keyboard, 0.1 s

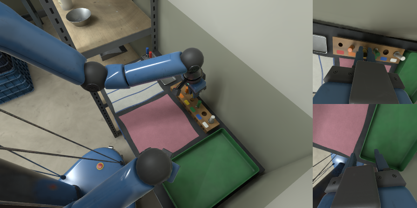R 20 607 147, 14 96 24, 87 -1 -49, 56. L 153 620 452, 21 97 12, 51 0 -86, 14. Base. Camera 695, -1 84 54, 100 1 0

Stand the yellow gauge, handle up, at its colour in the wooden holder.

L> d1 f2 x6
